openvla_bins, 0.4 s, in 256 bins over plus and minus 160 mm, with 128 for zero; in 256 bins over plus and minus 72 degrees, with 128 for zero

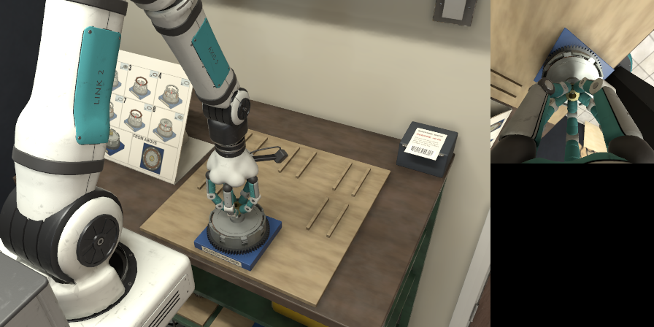R -20 87 1061, 6 77 63, -74 46 -49, 18, tips 0 -16 147, 16 -5 146, 10 14 147, -10 15 147, -16 -5 147. Base. Camera 845, -5 -78 -63

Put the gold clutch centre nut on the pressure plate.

128 135 133 128 128 128 5 128 128 128 128 128 128 128 128 128 128 128 128 128 128 128 128 128 128
